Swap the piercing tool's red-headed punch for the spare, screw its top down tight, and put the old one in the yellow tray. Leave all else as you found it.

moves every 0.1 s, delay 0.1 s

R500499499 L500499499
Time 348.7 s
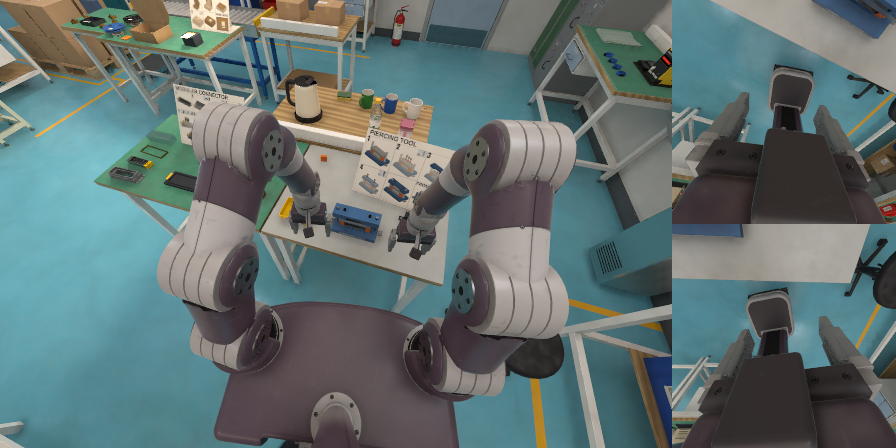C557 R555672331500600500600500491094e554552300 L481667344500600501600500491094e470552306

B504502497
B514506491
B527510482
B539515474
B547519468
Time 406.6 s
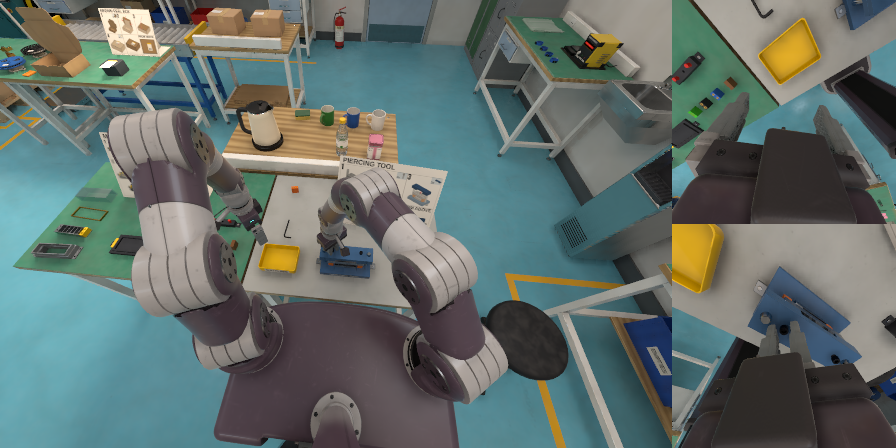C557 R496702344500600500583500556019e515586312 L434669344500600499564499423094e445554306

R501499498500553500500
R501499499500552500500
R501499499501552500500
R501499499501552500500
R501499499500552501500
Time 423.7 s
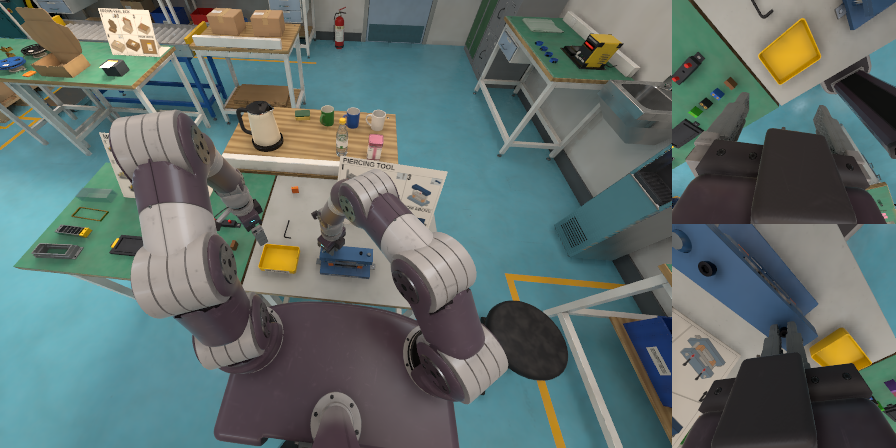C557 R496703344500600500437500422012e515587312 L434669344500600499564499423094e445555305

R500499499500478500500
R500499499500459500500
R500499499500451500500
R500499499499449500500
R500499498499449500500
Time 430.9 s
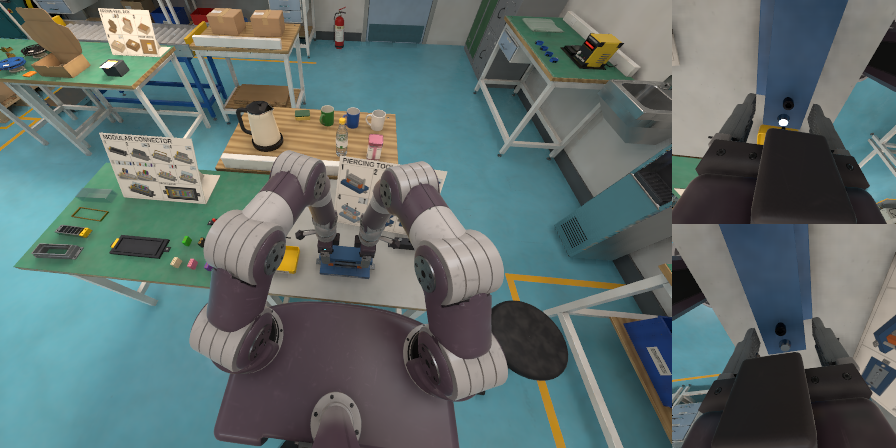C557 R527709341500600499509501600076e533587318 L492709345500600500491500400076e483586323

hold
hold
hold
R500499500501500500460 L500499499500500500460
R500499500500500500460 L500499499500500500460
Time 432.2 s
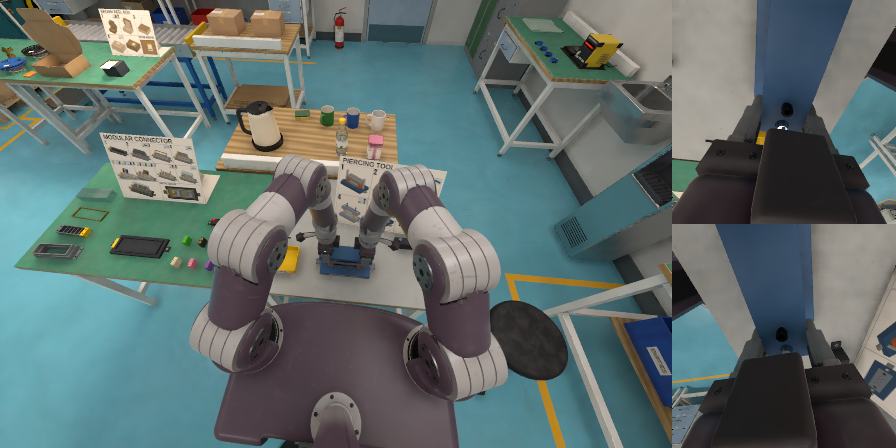C557 R527711342500600500509500600055e533588319 L492711345500600501491501400056e483588324

hold
hold
R500501499500500500500
R500499499 L500498500
R500496499 L500495500
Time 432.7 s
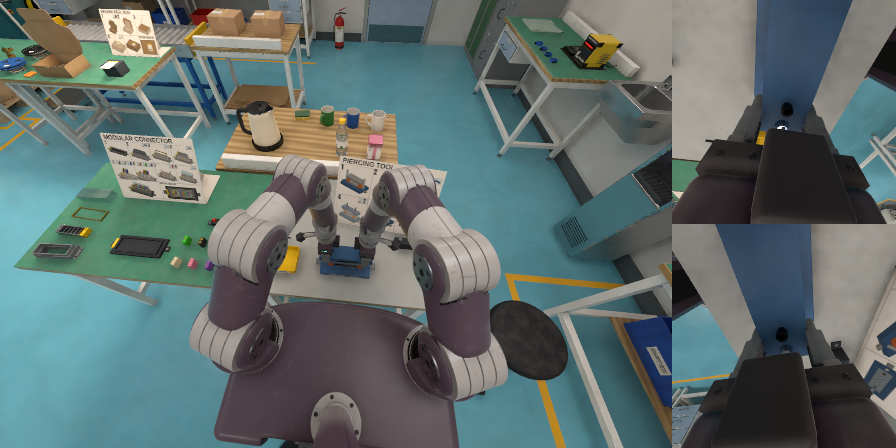C557 R527711342500600500509500600056e533588319 L492711345500600501491501400056e483588324

R500494499 L500493500
R500491499 L500490500
R500491499 L500490500
L500493500501500500500
R500496499
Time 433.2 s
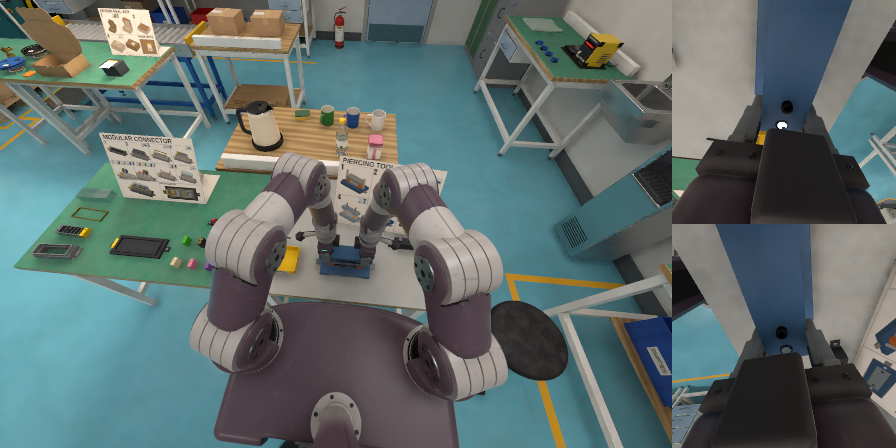C557 R527709341500600500509500600056e533587318 L492709345500600500491500400056e483586323

hold
hold
R500491499 L500490500
R500485499 L500485500
R500482499 L500482500
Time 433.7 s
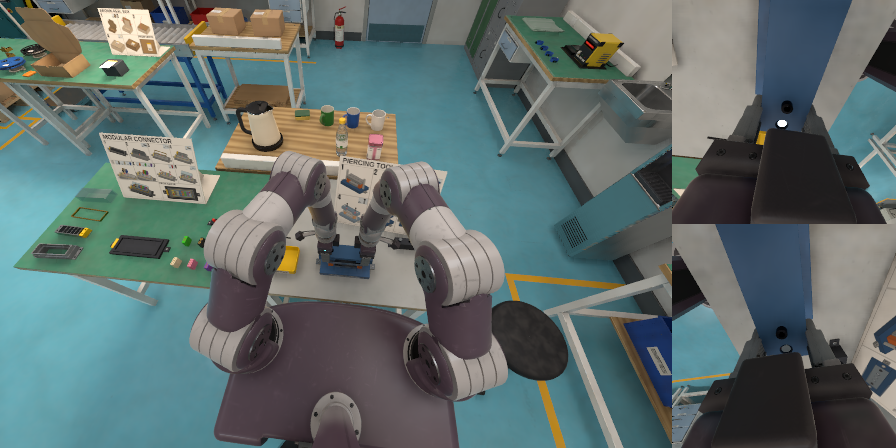C558 R526708341500600500508500600056e533586317 L492707344500600500491500400056e483585322

R500481499 L500481500
R500480499 L500479500
R500479499 L500478500
R500480498 L500479499
R500483498 L500482498
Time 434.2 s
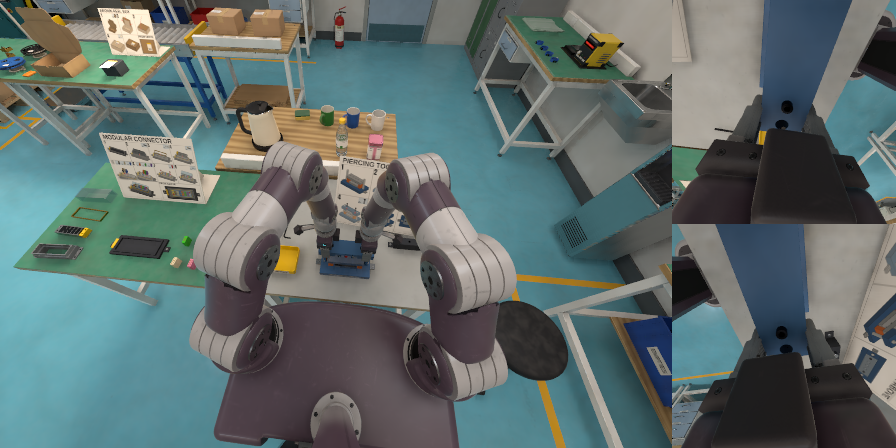C558 R527698341500600500509500600056e534578314 L492698345500600501491501400056e481577319

R500489498 L500489498
L500494499
hold
hold
hold
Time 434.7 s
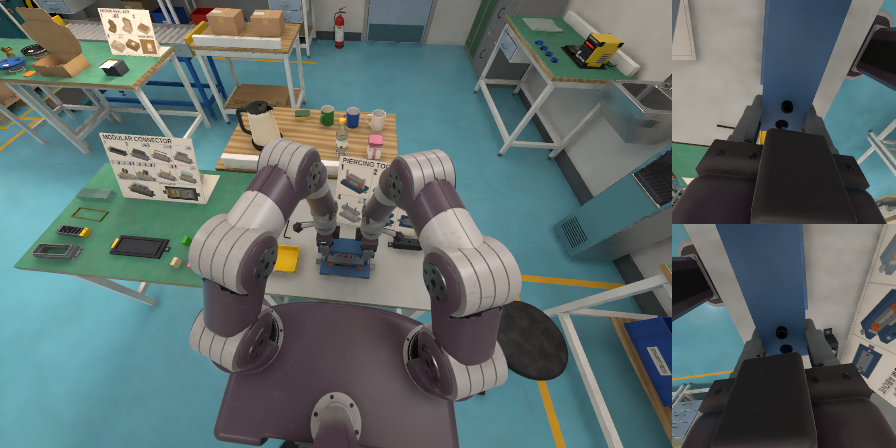C558 R527696341500600500509500600056e535575312 L492695345500600501491501400056e481574317

hold
R507496496 L507496497
R516496494 L516497495
R527497491 L527497492
R536497489e524497494 L536494490
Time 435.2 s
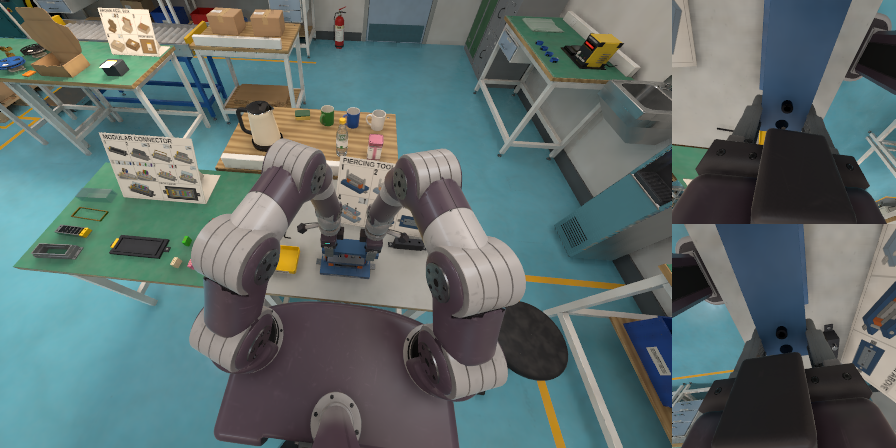C558 R532696340500600500509500600055e537574312 L497695344500600501491501400056e483574317

R543494487e529497493 L542494488
R546494484e531497496 L546495486
R546496484 L546497486
R546497485 L545498488
R546497485 L545497488
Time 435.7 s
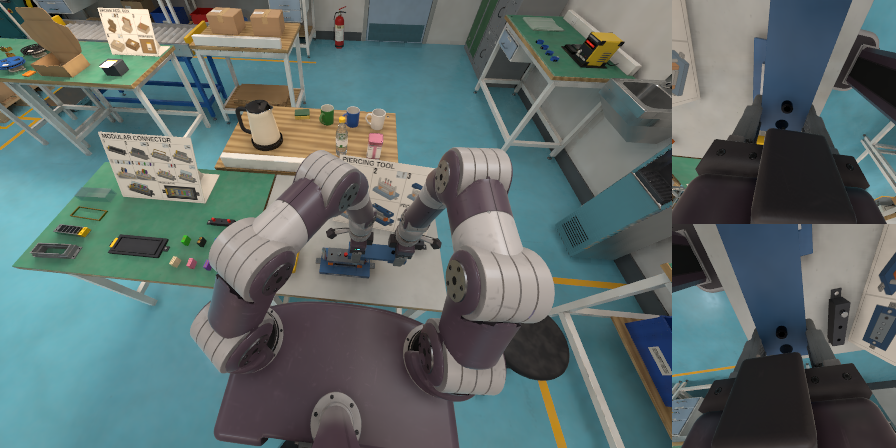C557 R555694334499600500509500600056e552571310 L520693338499600501491500400056e496575311

R546498485 L545497487
R545499484 L545499487
R544502485 L543502488
R537513486 L537512490
R529524489 L528524492
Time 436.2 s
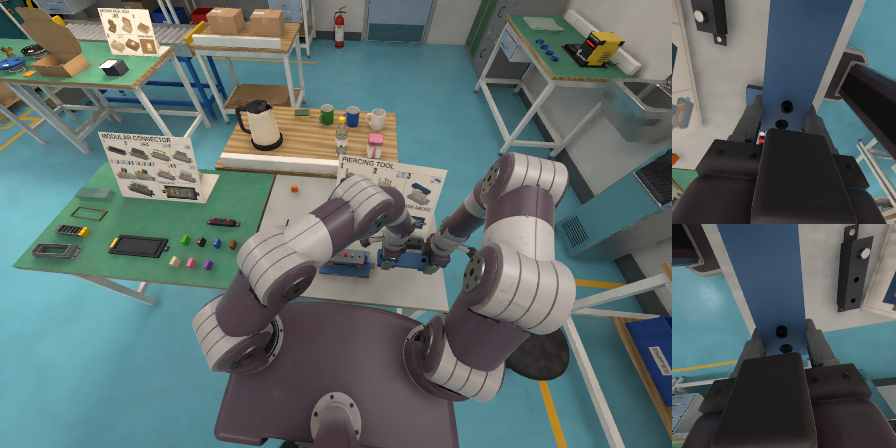C557 R580696328499600500509500600056e571571307 L545696332499600501490501400056e510583304

R517534492 L516533496
R506538496 L506537499
R500538496 L499538500
R498535496 L498535500
R498528496 L498528500
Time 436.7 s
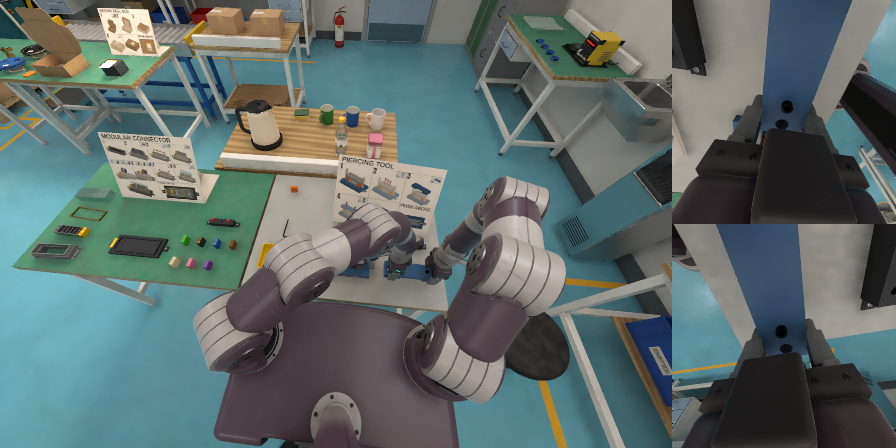C558 R587717326500600500510500600056e580589311 L552717329500600500490500401056e517602304

R499519497 L498519500
R499512497 L498511500
R498508497 L498507500
R498506497 L498506501
R498505497 L498505501
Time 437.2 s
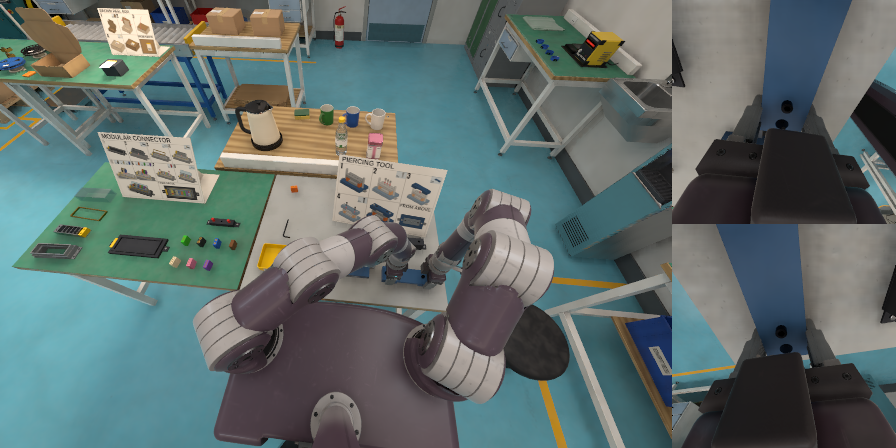C557 R587728326500600500510500600056e581601314 L552728329500600500490501401056e518613305

hold
R498501497500499500520 L498500501500498500520
hold
L497501499
R499499500500499500500
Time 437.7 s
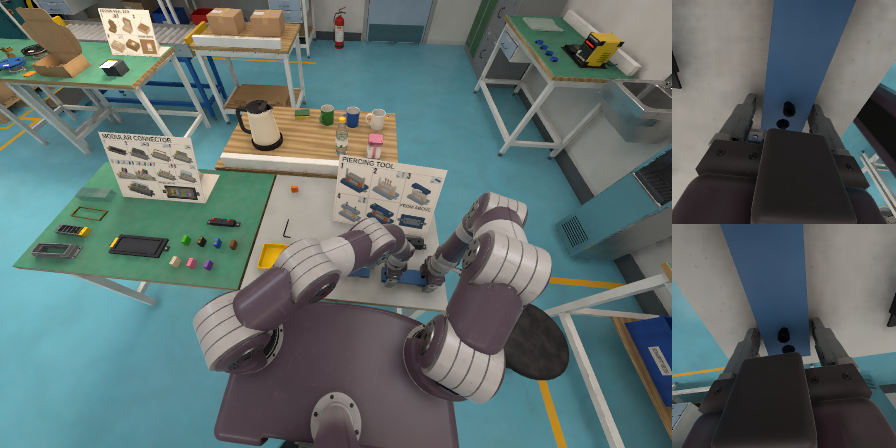C557 R588730326500600500509500600075e582604315 L553729331501600501491501400076e518616306

hold
hold
R499499499
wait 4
R498498500
hold
L498498499
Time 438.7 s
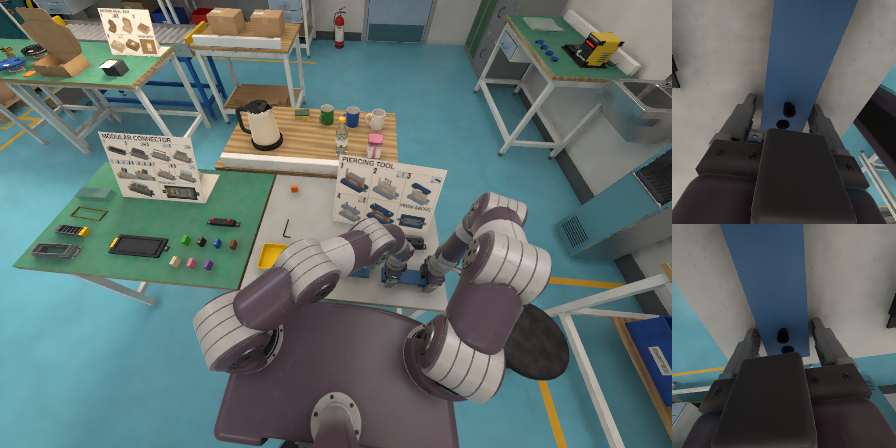C557 R587730326500600500509500600075e582604315 L552729330500600500491500400076e518616306

hold
hold
hold
L499489499
R499497499 L499476499
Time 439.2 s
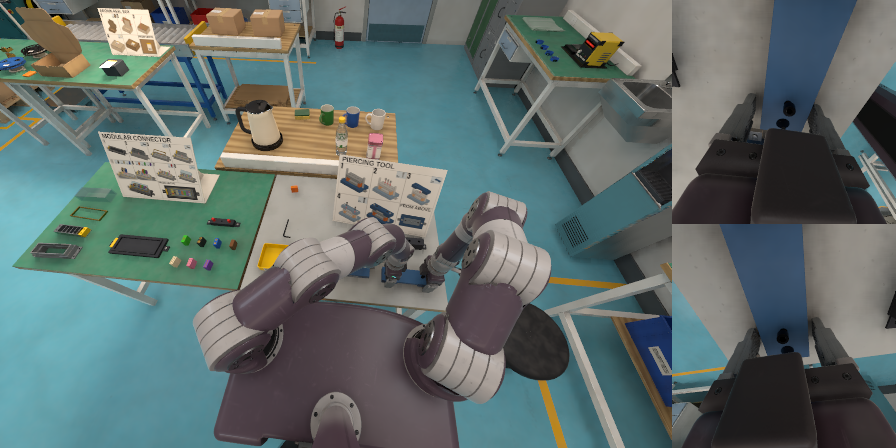C557 R587730326500600500509500600075e582604315 L552729330500600500491500400076e518616306

R499488499 L500462499
R499478499 L499451499
R498465499 L499446499
R497456502 L497448500
R491463514 L486457504500500501500
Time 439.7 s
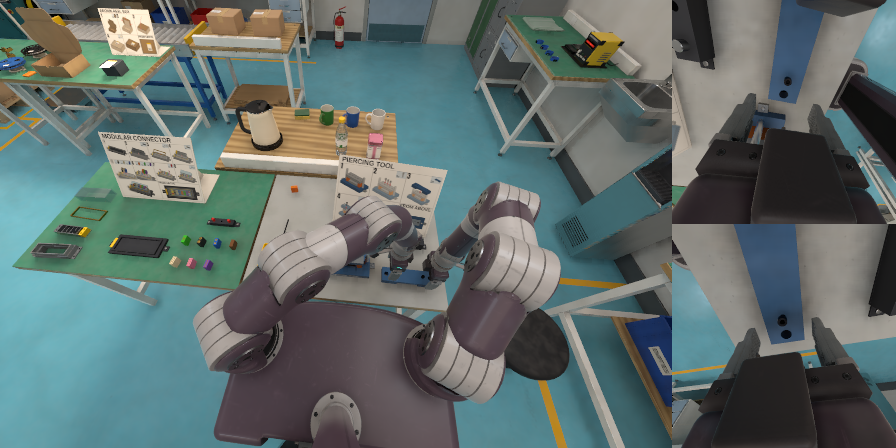C557 R587718326500600500509500600075e581595313 L552705330501600501491501400076e516596304

R484476528 L472469508
R480489538 L461485512
R478498541499500500460 L455498515500500500460
R478502541500500500460 L453504515500500501460
R478502540501500500468 L453504514500500501460
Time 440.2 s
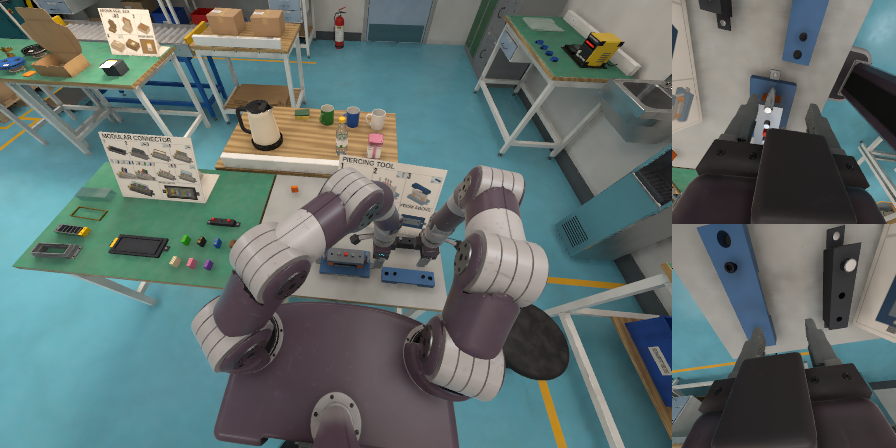C557 R578710344500600499509501600043e571587317 L534696336501600501491501400053e506581307

R478502540 L453504513500500501488
R479501539 L455504513
R482501532 L463504511
R487501523 L472503507
R493500511 L485501503
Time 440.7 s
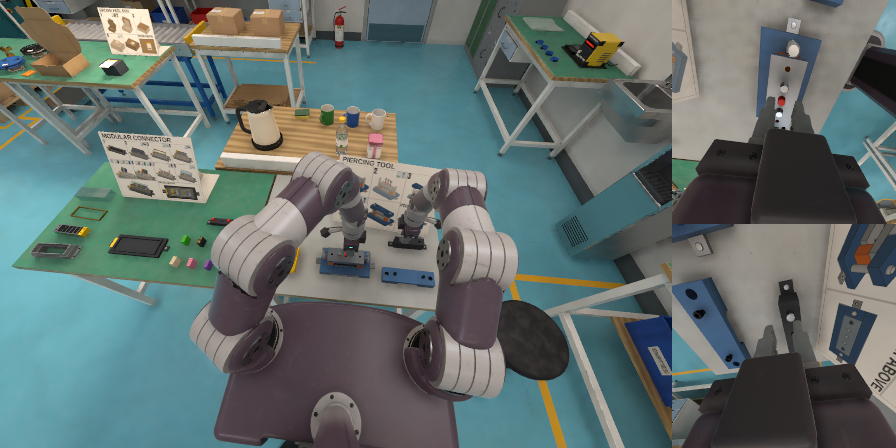C557 R567711364501600499509501600026e562595324 L512698343500600501491501400026e494579314

L495499500
R500499499
L499499499500500500500
hold
hold
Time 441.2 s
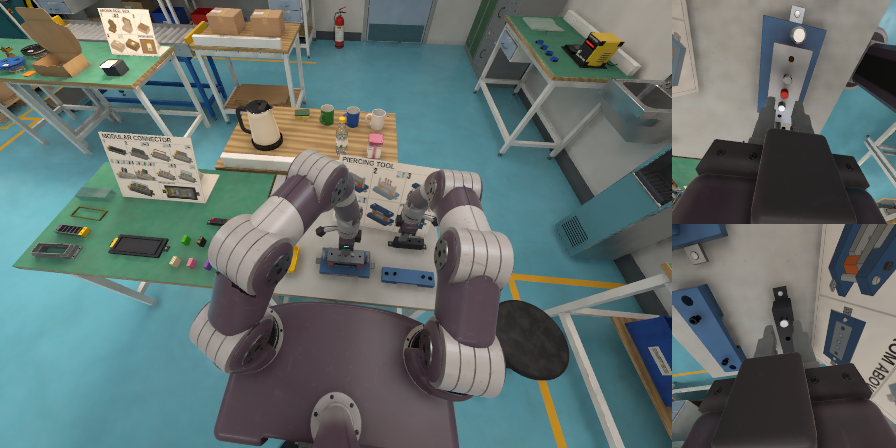C557 R566711366500600500509500600026e561597325 L509698344500600501491501400026e492579316

hold
hold
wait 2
L500507499
R499500499 L500515498
R499507499 L500518498
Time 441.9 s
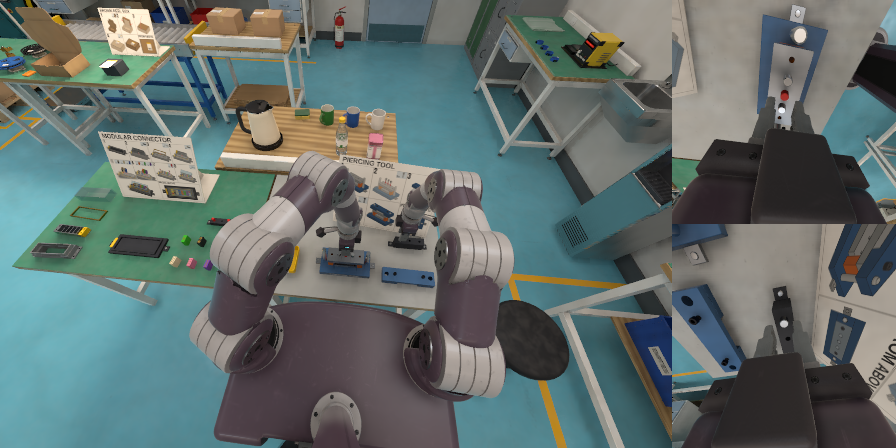C557 R566711366500600500509500600026e561597325 L510701343500600501491501400026e492580316

R499514499 L500517499
R499517499 L500515499
R499515499 L499513499
R499508499 L499507499
hold
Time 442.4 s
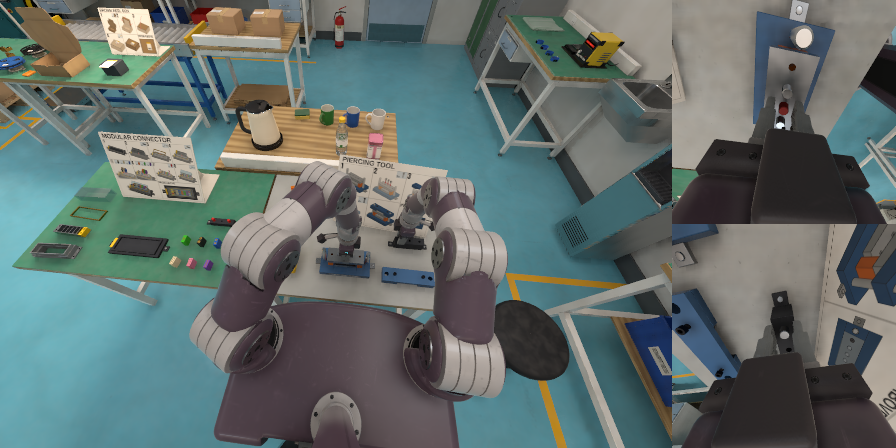C557 R566719365500600500509500600026e561603326 L510710343500600501491501400026e494588318

R499499499
hold
R499499499500500501474 L500500499500500500474
hold
R500499499500500500500
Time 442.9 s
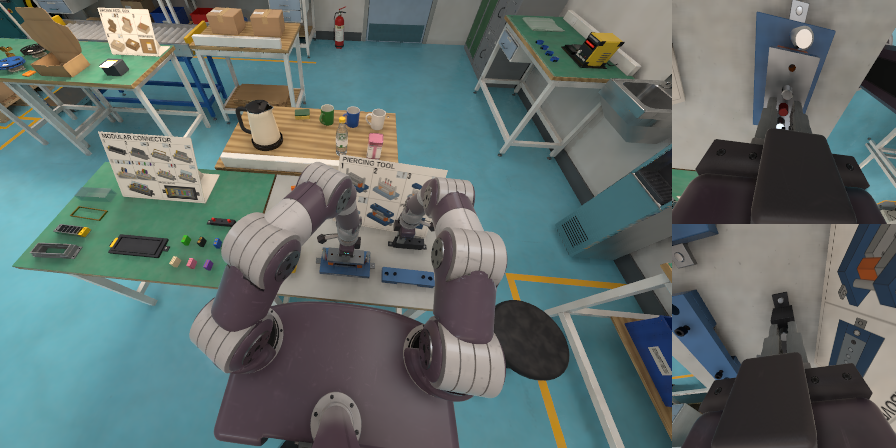C557 R566719366499600500509500600012e561604326 L510710343500600501491501400013e494589319

L499499499
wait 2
R499490499 L499490499
R499480499 L499481499
R499475499 L499475499
R499472499 L499472499
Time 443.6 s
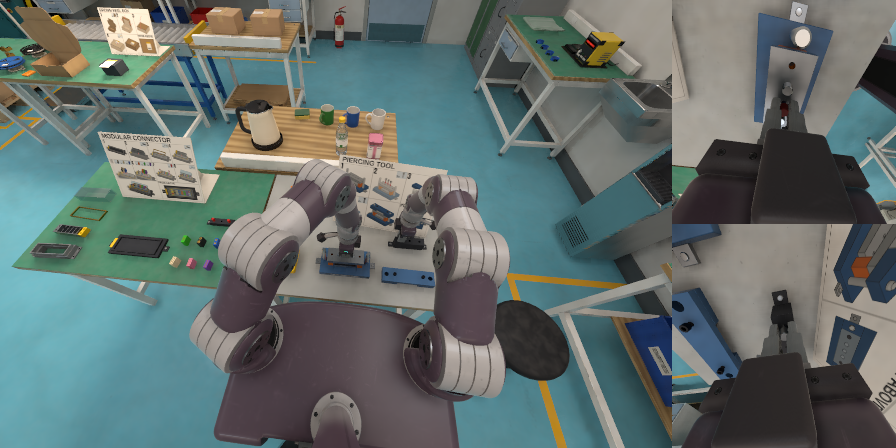C557 R566715365500600500509500600012e561600325 L510706343500600501491501400013e493585317

R499465500 L499466499
R499459499 L497461500500501501500
R495455497 L483464501503504504500
R487455494 L467472502505506509500
R473465490 L454485504507509513500
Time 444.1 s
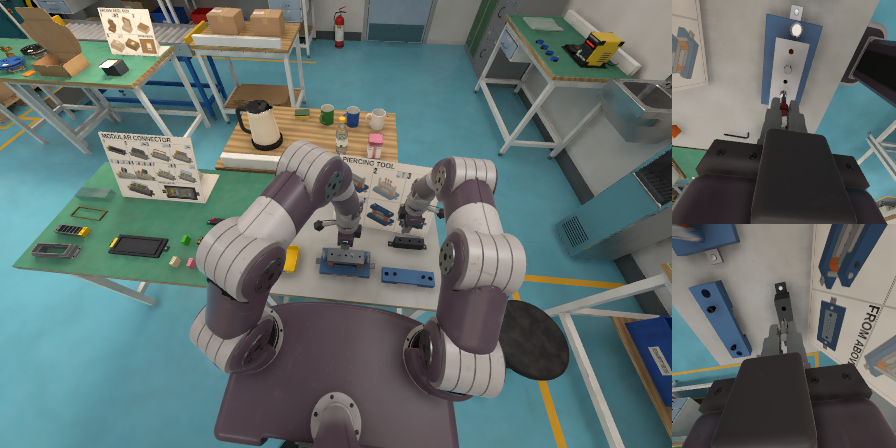C557 R565695365500600501509499600012e560584321 L506688343498600503488503401013e489570311

R460478485 L447496505508511516500
R453489483 L445500506508511517500
R452496482 L445500506508511517500
R452499481 L445500505508511518500
R451499481 L446499505507510518500
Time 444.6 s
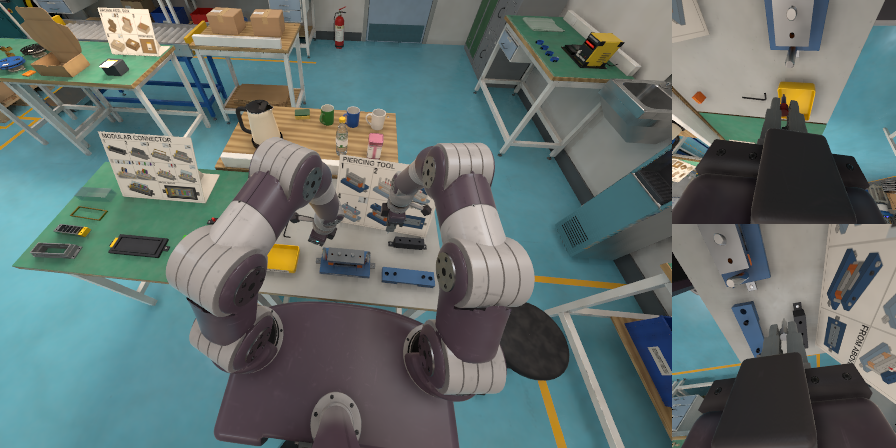C557 R545684358500600500509500600012e548572315 L479684346474595519468510406013e481568308

R451500481 L447499505507510519500
R451501480 L447502504506510519500
R452501481 L451510504505509518500
R455505482 L457520504504507516500
R467516487 L469531502503505512500
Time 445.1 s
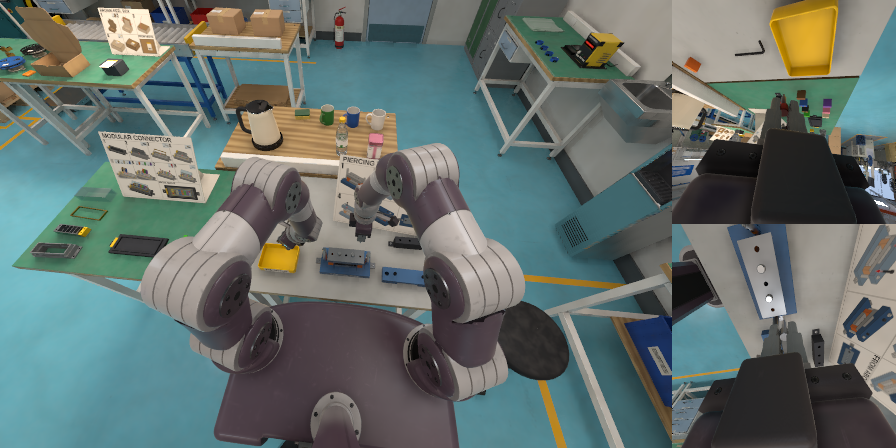C557 R519684347500600500509500600012e532570310 L450687349449579535449504414013e473576307

R480526492 L481538501503504508500
R491527496 L492534500
R498523497 L499525498
R500513498 L501513497
hold
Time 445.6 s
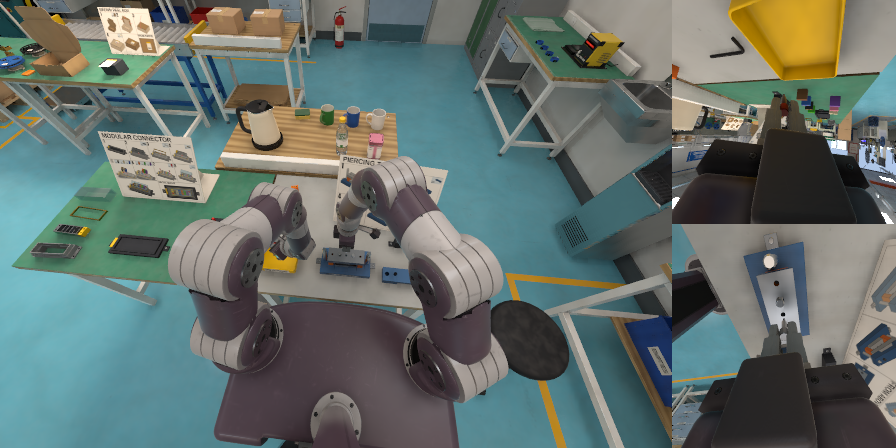C557 R509696343500600499509501600012e524579311 L441704350441570540444500417013e471596312

hold
hold
hold
hold
hold
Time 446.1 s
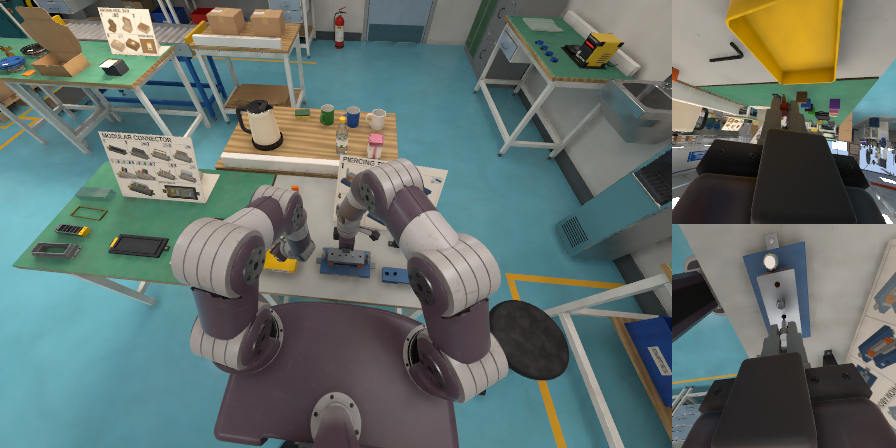C557 R509697343500600500509500600012e524580312 L441705350442571540444501417013e471597313

hold
hold
hold
R501499499 L501499499
R502500499 L502499499
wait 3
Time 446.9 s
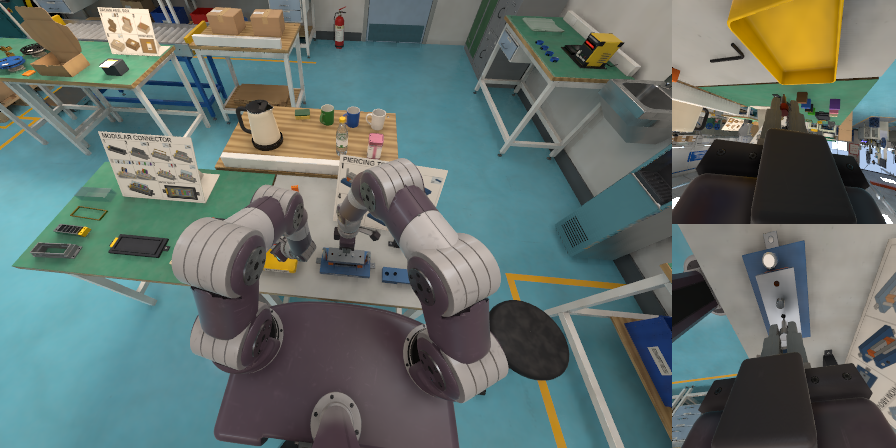C557 R509698343500600500509500600012e524580312 L441705350442571540444500417013e472597312

L499510499
L499522499500501500500
L499529499
L500531499500501500500
L501525498
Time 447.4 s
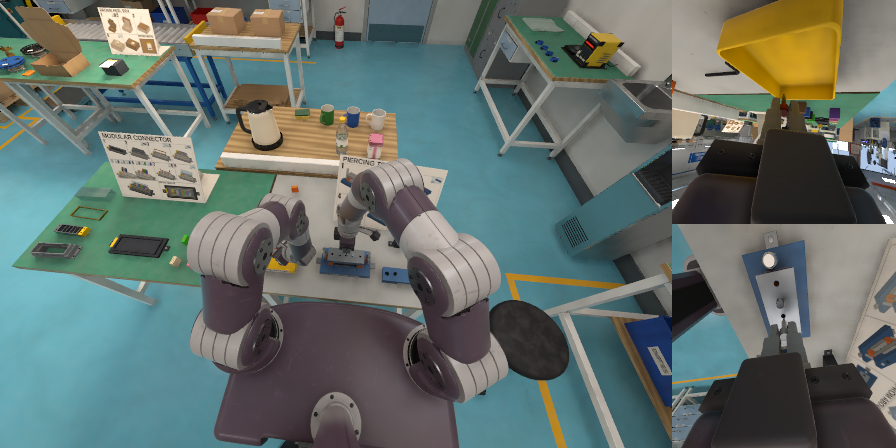C557 R509698343500600500509500600012e524580312 L440715350442570540443500418013e472605314

L503517497
L504511497
L504508497
L504508496
L504509497
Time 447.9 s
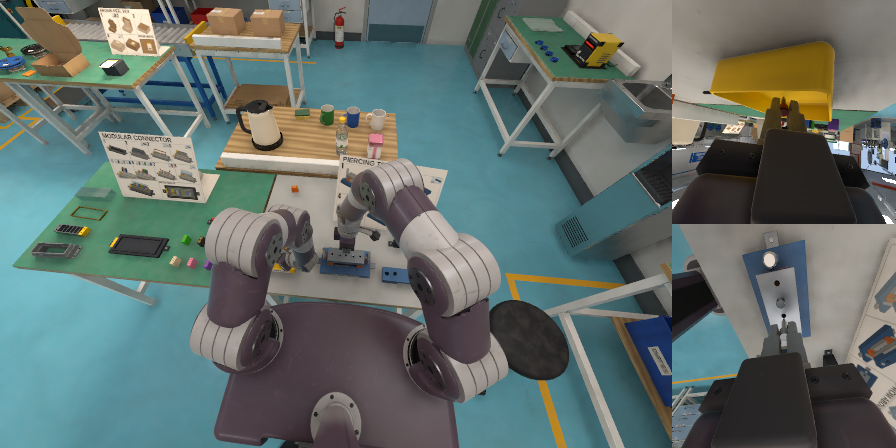C557 R509698343500600500509500600012e524580312 L442724349441570541443500418013e473615315

L502506498
L501502498499500499513
hold
hold
L500499499
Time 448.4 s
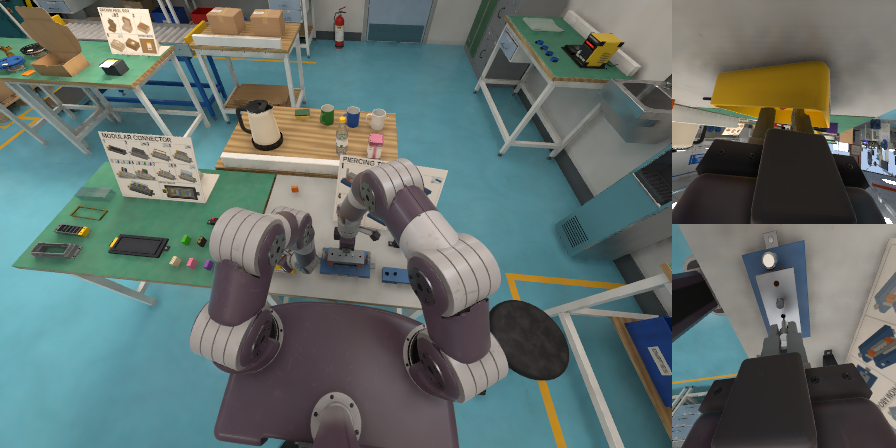C557 R509698343500600500509500600012e524580312 L443726348442571540443500418026e474617315

hold
hold
R500500499
R500502498
R501504498
R501505498
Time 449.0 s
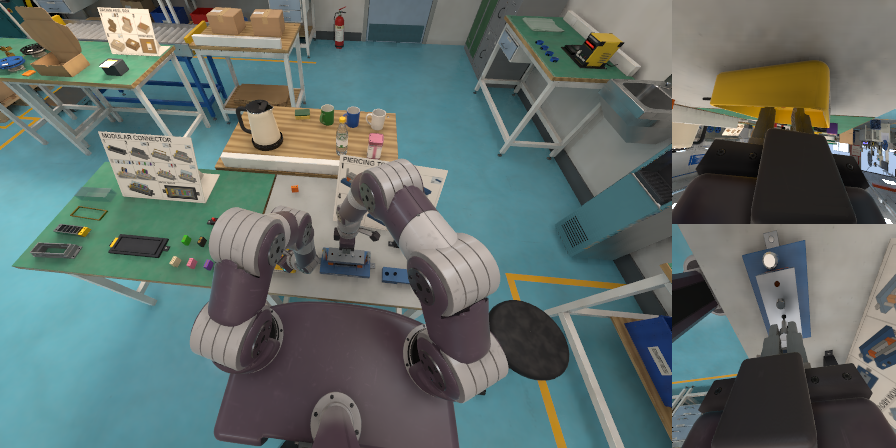C557 R509698343500600500509500600012e524580312 L443726348442571540443500418026e474617315

R500505499
R500504499
R501504499
R501505499
R500505499
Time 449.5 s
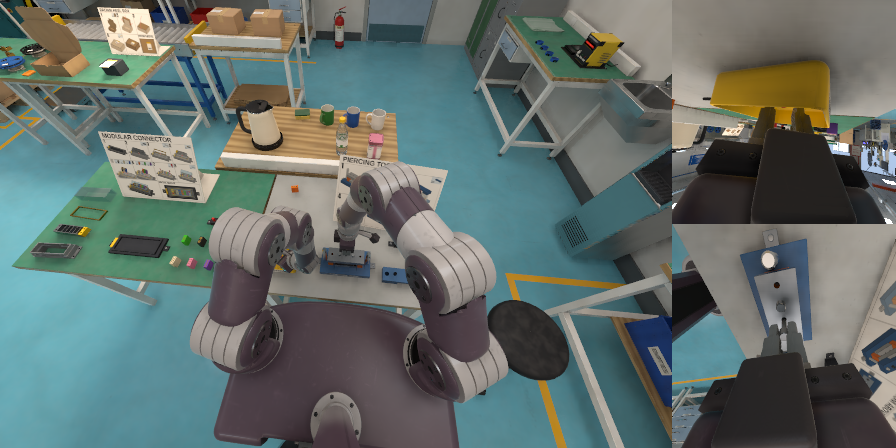C557 R509702343500600500509500600012e523583313 L443726348442571540443500418026e474617315

R500504499
R500504499
R500505499
R501505499
R501504499
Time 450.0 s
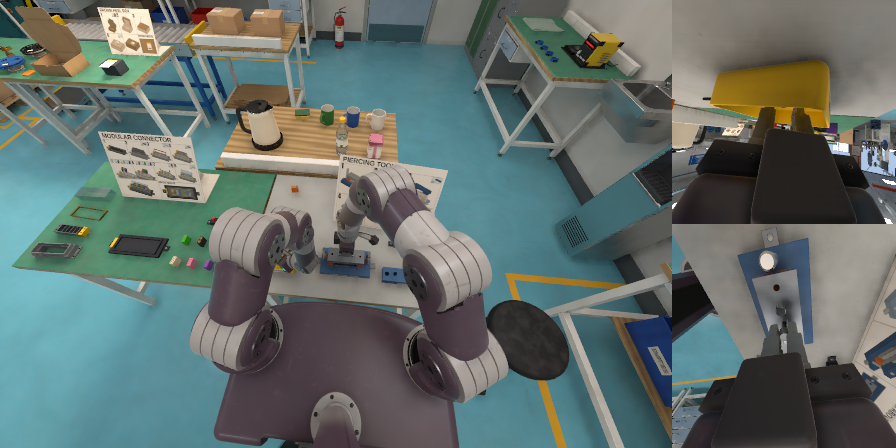C557 R509705343500600500509500600012e523585314 L443726348442571540443500418026e474617315

R501504498
R501505498
R501505499
R500504499
R500504499
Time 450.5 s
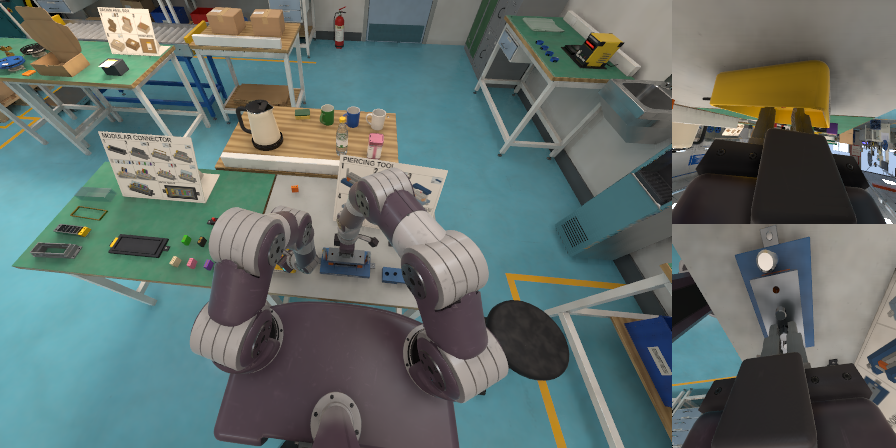C557 R509708343500600500509500600012e523588315 L443726348442571540443500418026e474617315

R501505499
R501504499
hold
hold
hold
R501499499500500500513
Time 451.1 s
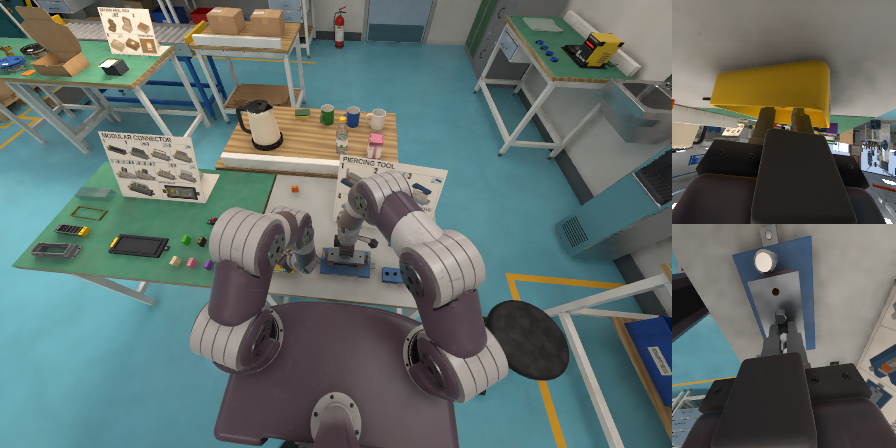C557 R509710343500600500509500600012e522590315 L443726348442571540443500418026e474617315

hold
hold
R500499499
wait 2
R500489499 L502489498
R501477499 L505477496
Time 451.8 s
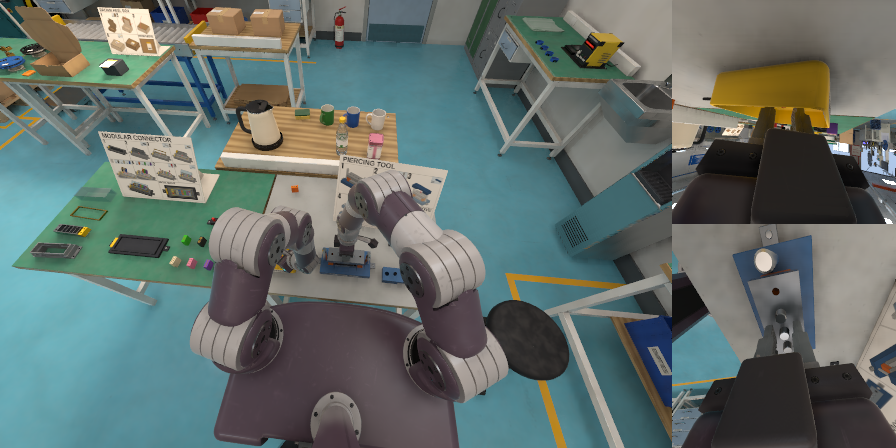C557 R509710343500600500509500600025e522590315 L443726348442571540443500418026e474617315

R506465497 L509465495499500498500
R514461495 L513457494497500495500
R529472492 L520456494493500490500
R543488489500500500540 L525460495489499486500
R550497488500500500540 L532466495488498484500
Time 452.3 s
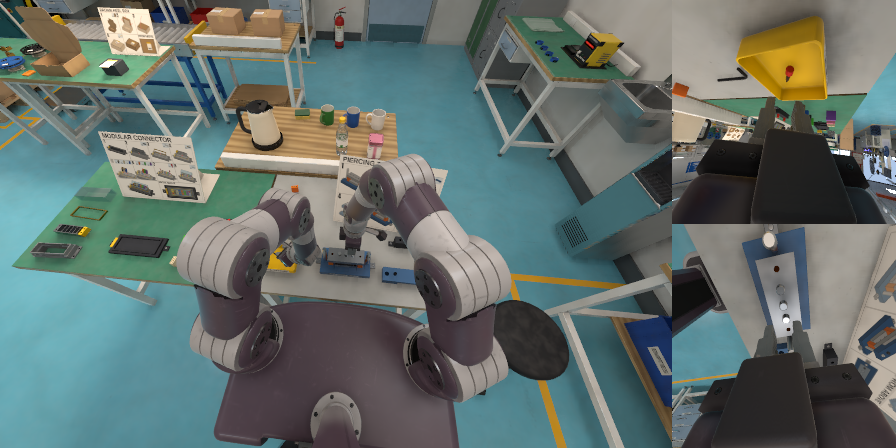C557 R516694341499600500509500600025e529575311 L449707346449578537442501418026e475595311

R552500488500500499540 L539471495489497483500
R551501487499500499518 L546479493491496485500
R551501487 L550487491494494487540
R551500487500500499500 L552494490496492490540
R551500487 L553499490497492492540
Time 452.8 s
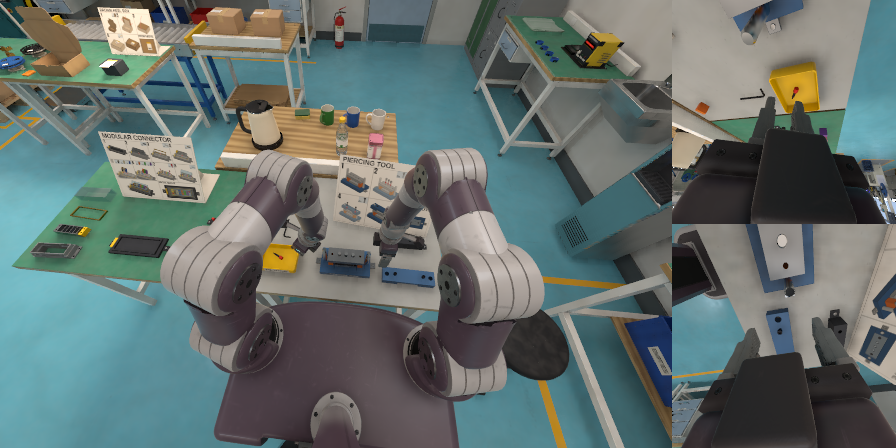C557 R543694336499600500508500600076e547571311 L471693343472594521448503415027e479574310

R551501486 L554501490498492493518
R551501486 L553501490498492493500
R550500487 L553501490497492492500
R549502487 L553501490497492492500
R545512488 L553501490498491493500
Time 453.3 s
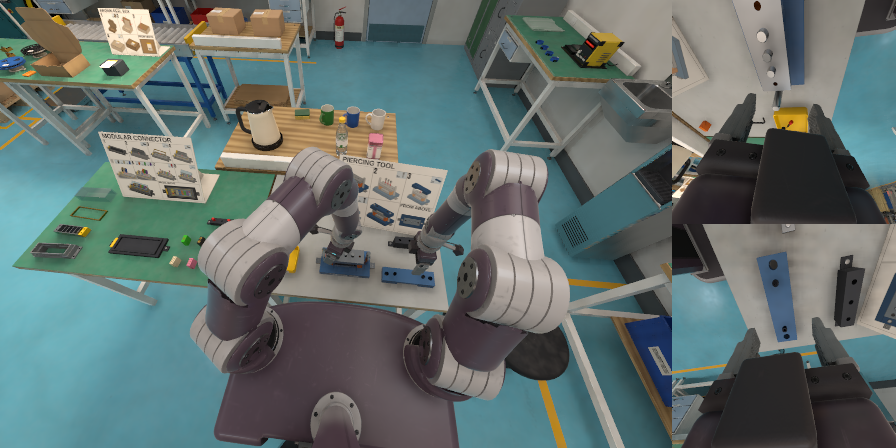C557 R571694330499600500508500600076e566571308 L500693338482597513462505408076e495573310

R538523490 L553501490498491493500
R524534494 L552501490497492493500
R510541497 L552501490497492493500
R502536498 L552501490496492493500
R499525498 L552502490496492493500
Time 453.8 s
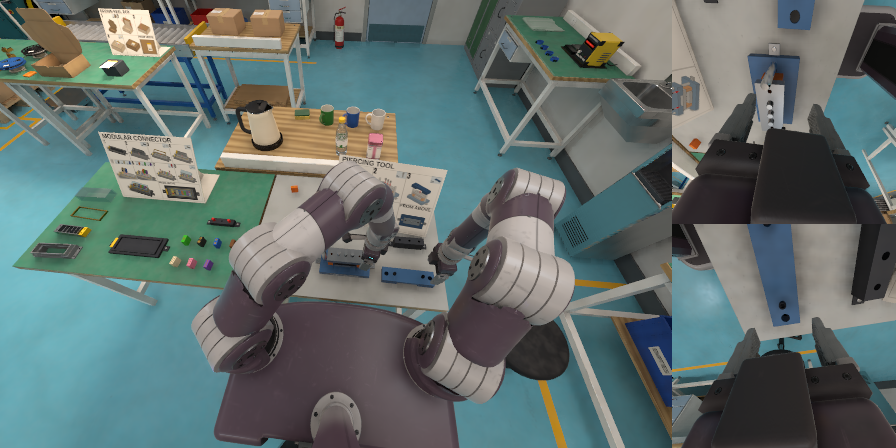C557 R588709326499600500508500600076e580584310 L529694334491599507478505403076e507577306

R498513498 L548511490497492494500
L541522491498493495500
L525534494498496496500
L510541498499498497500
L502536499
